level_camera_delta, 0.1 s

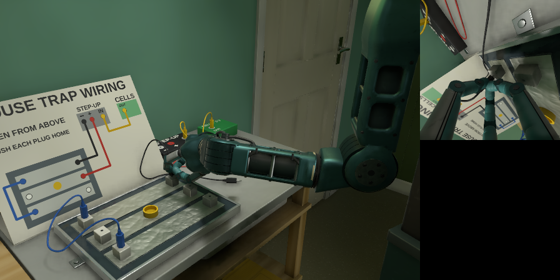R -89 438 822, -60 64 49, -35 34 -87, 0, tips 0 -11 151, 0 0 146, -10 6 151. Camera 510, 0 40 92, 100 0 0

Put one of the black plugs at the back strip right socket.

R500503501500500499522t500523485i481489483m530483475
